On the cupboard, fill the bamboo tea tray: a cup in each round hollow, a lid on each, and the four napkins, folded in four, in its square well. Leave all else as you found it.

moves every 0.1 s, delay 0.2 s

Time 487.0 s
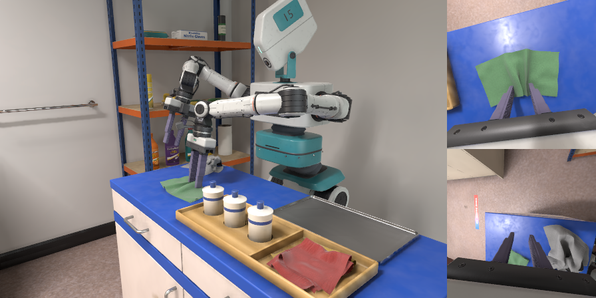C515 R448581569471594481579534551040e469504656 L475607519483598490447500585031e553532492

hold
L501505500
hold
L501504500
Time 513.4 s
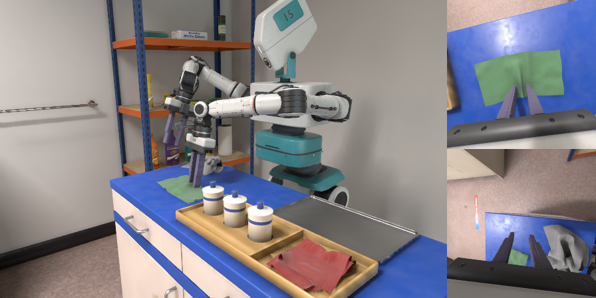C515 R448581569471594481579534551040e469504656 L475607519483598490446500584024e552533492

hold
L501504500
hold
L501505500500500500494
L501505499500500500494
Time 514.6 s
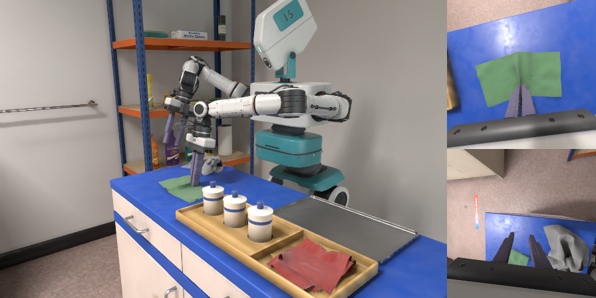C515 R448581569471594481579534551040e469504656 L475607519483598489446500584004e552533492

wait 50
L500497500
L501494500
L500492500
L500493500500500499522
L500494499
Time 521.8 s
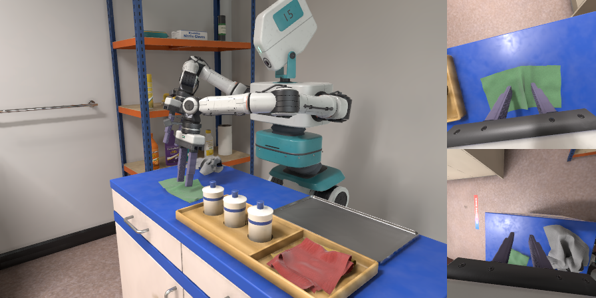C515 R448581569471594481579534551040e469504656 L467603514485598490446501584052e548533497

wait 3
L499503501501500501500
L499506501
L499505501
hold
hold
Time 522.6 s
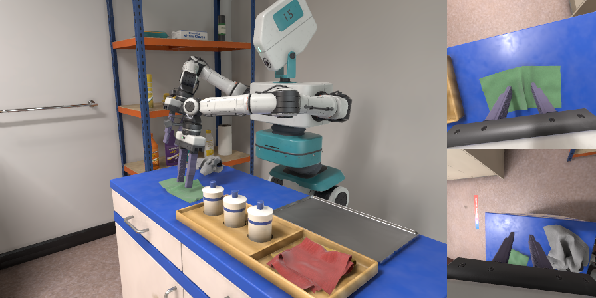C515 R448581569471594481579534551040e469504656 L467605514484598490446499584052e548533496

hold
L500502500
L499505500
L499508499
L499508499
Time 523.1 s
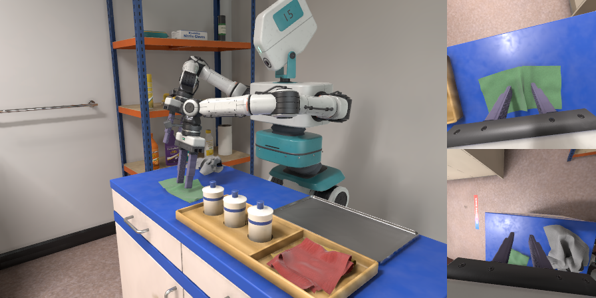C515 R448581569471594481579534551040e469504656 L466605514484598490446499584052e548534497

L499506499
hold
hold
L500504500
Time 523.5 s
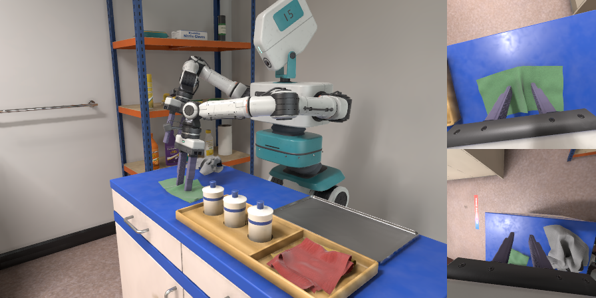C515 R448581569471594481579534551040e469504656 L466607514484598490446500584052e548535497

hold
hold
L500503500
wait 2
L500503500500500501490
L500503500500500500490
L500504500500500500490
L500504500500500500495
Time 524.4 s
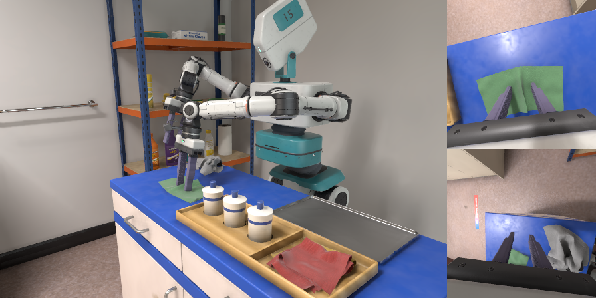C515 R448581569471594481579534551040e469504656 L466607514484598490446500584052e548535497

L500503500
hold
hold
hold
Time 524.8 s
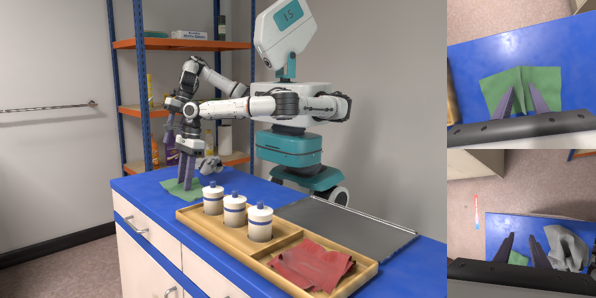C515 R448581569471594481579534551040e469504656 L466607514484598490446500584038e548535497

L500503500501501500490
L500504500501500500490
L500503500500500500497
hold
hold
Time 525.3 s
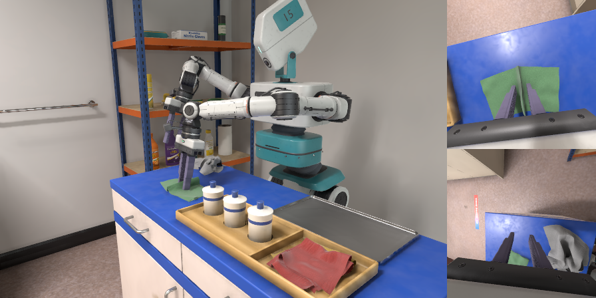C515 R448581569471594481579534551040e469504656 L466607514484598490446499584028e548535497

L500504500
L500504500500500500490
L500504500500500500490
L500504500500500500497
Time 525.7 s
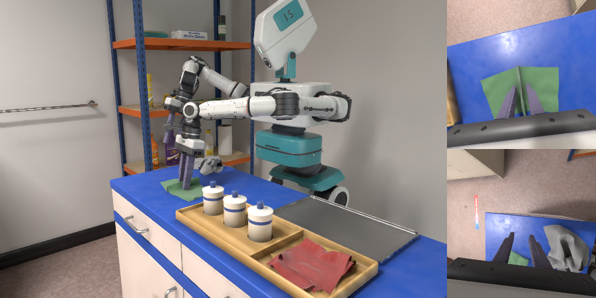C515 R448581569471594481579534551040e469504656 L466607514484598490446500584016e548535497

hold
L500503500
hold
L500504500
hold
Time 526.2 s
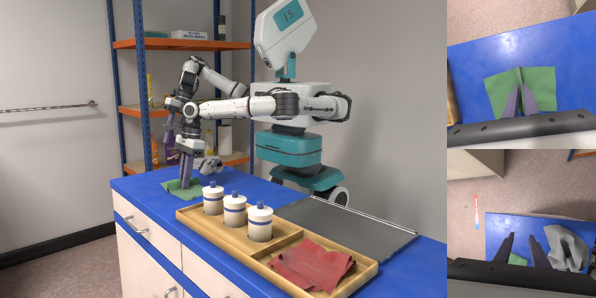C515 R448581569471594481579534551040e469504656 L466607514484598490446500584013e548535497

L500503500500500500494
L500504500500500500494
L500504500500500500495
hold
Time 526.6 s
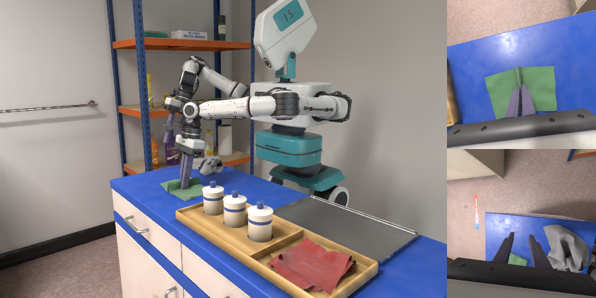C515 R448581569471594481579534551040e469504656 L466607514483598490446500584004e548535497

hold
hold
L500503500
hold
L500504500
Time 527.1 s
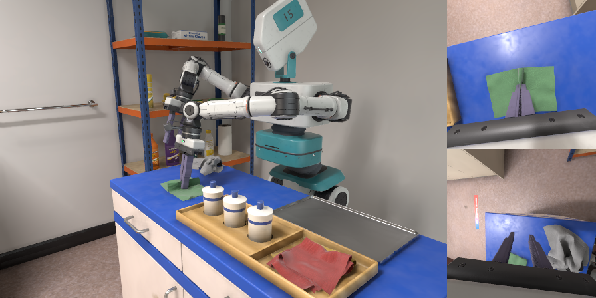C515 R448581569471594481579534551040e469504656 L466607514483598490446500584003e548535497

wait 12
L500497500
L500493500
L500489500
L500487500
L500486500
L500486500501500499500
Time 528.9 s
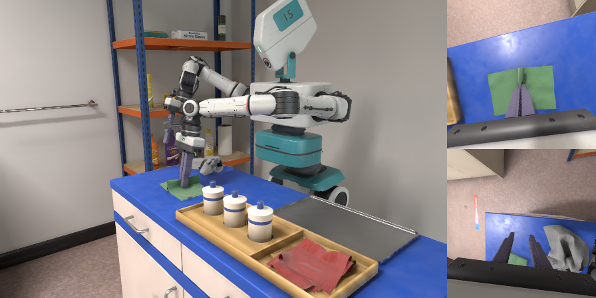C515 R448581569471594481579534551040e469504656 L466605514483598490446500584003e548534497

L500486500
L500485500
L500485500
L500485500
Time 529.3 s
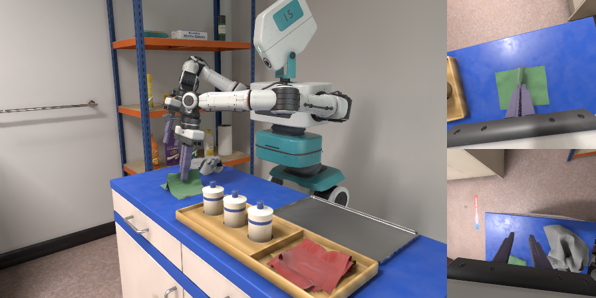C515 R448581569471594481579534551040e469504656 L466598514484598491446499584003e548531497

L500484500
L500483500
L502482500
L503483500
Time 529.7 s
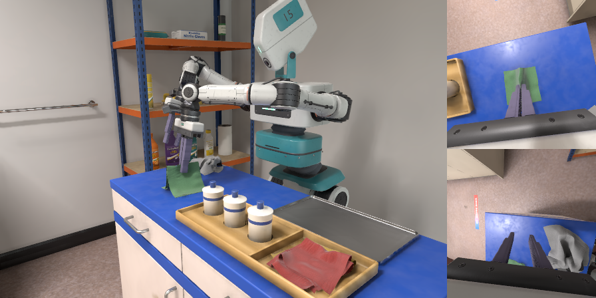C515 R448581569471594481579534551040e469504656 L466593514484598491446499584003e548528498

L503482500
L503481500
L504480500
L504479500
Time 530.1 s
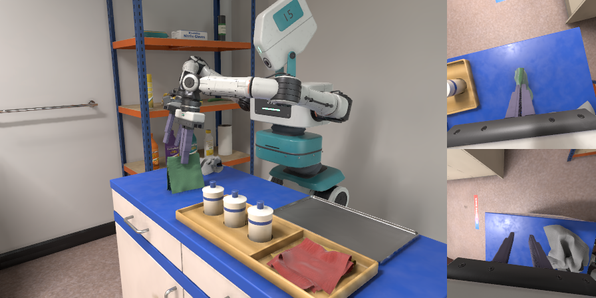C515 R448581569471594481579534551040e469504656 L467584514484598491446499584003e549524498

L504479500
L504481500
L503488501
hold
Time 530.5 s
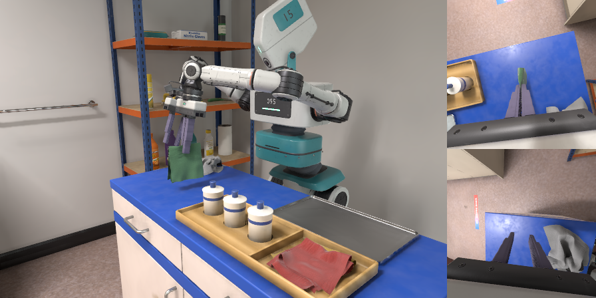C515 R448581569471594481579534551040e469504656 L469575514484598491446499584003e551520499

hold
hold
hold
hold
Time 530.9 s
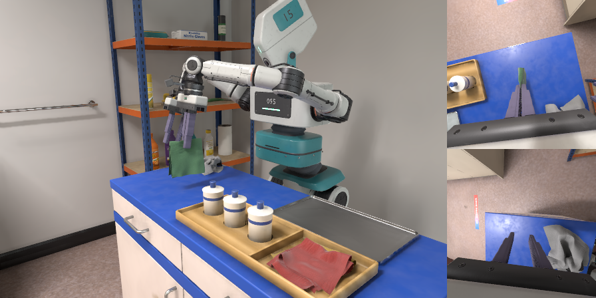C515 R448581569471594481579534551040e469504656 L470571514484598491446499584003e551518499

hold
hold
hold
hold
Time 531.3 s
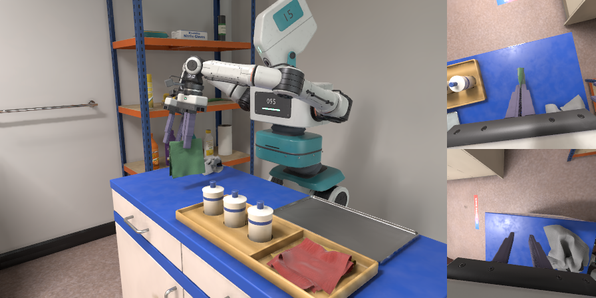C515 R448581569471594481579534551040e469504656 L470572514484598491446499584003e551518499

hold
hold
hold
hold
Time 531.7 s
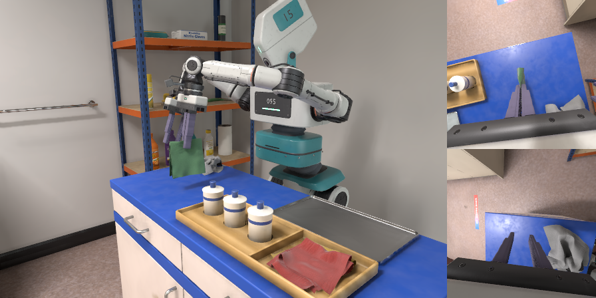C515 R448581569471594481579534551040e469504656 L469572514484598491446499584003e551518499

hold
hold
hold
hold
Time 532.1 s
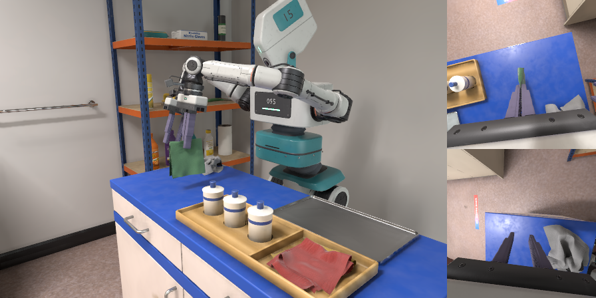C515 R448581569471594481579534551040e469504656 L470572514484598491446499584003e551518499

hold
hold
L514496492499493500500
L528492484499487500500
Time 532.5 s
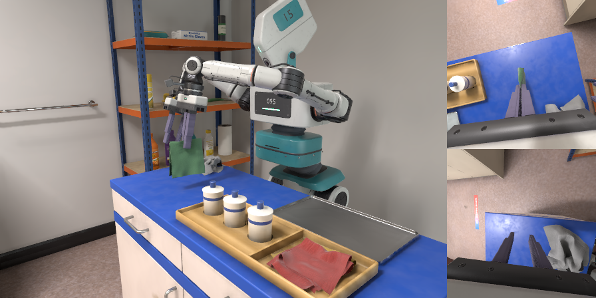C515 R448581569471594481579534551040e469504656 L470572514484598491446499584003e551518499

L533490481500485500500
L532491481501484500500
L531491482500484499500
L531491481500485499500
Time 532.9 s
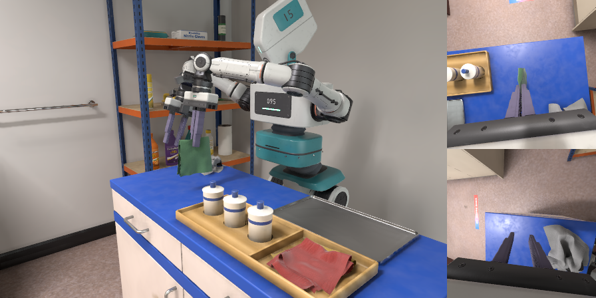C515 R448581569471594481579534551040e469504656 L479569509485598487434500575003e559516493

L529492481500485499500
L528494481500484500500
L527495480499484499500
L526495479500485499500
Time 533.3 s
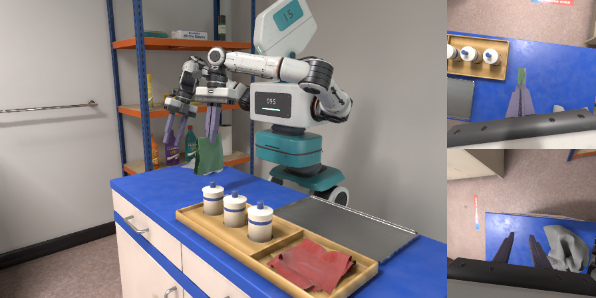C515 R448581569471594481579534551040e469504656 L492565500489598485418499557003e569513486

L524496479500486499500
L523496478500487500500
L523496479500487500500e520496494
L523496479500487500500
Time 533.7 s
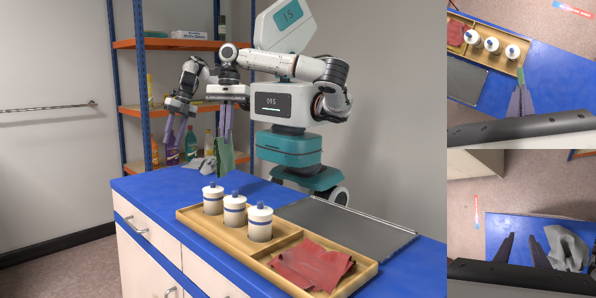C515 R448581569471594481579534551040e469504656 L504563491493598482407500537003e578513481

L522496479500488500500
L522497479500488499500
L521497479500487499500
L521497479499487500500
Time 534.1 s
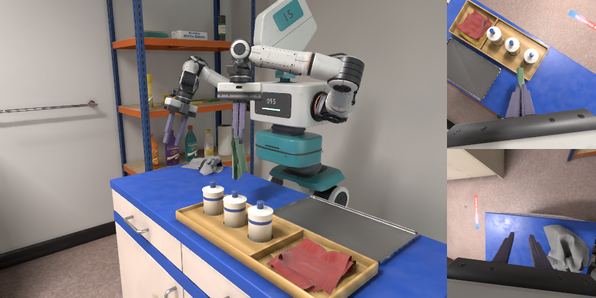C515 R448581569471594481579534551040e469504656 L514561482496598481402499519003e588512478

L521498479499487500500e517499497
L521499478500488500500e518494500
L520499478500488500500e517495500
L520499478500488500500
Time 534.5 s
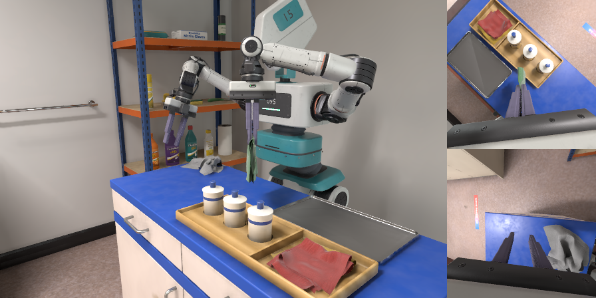C515 R448581569471594481579534551040e468504656 L523560473500598480400500499003e595513476

L520500477499490502500
L520500476498492504500
L519500475498493504500
L518500474498494504500
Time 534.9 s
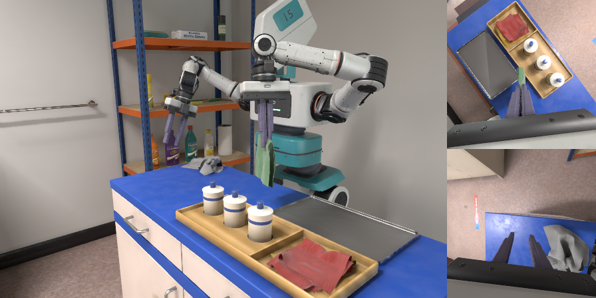C515 R448581569471594481579534551040e468504656 L532560463502598481402498482003e603513475

L517500473498494505500
L517500472498493505500
L516500472498493505500
L515501472498494505500
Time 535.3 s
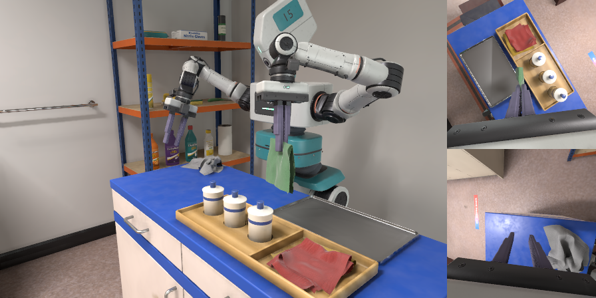C515 R448581569471594481579534551040e468504656 L540560451497597478404491473003e613517474

L514501472498494505500
L512501472498493505500
L511500472498493505500
L510500473498494505500e509503501
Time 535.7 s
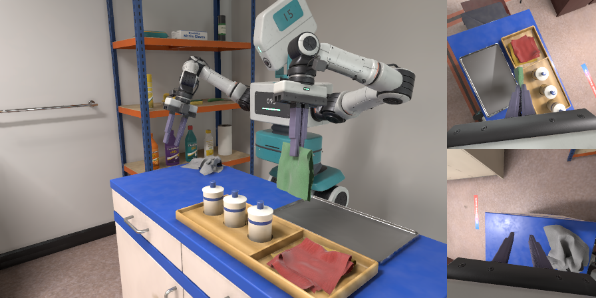C515 R448581569471594481579534551040e468504656 L546560439491596475408483464003e620521473

L508501472497494505500e507502501
L505501470497494504500
L503501467497495504500
L501501464497495504500
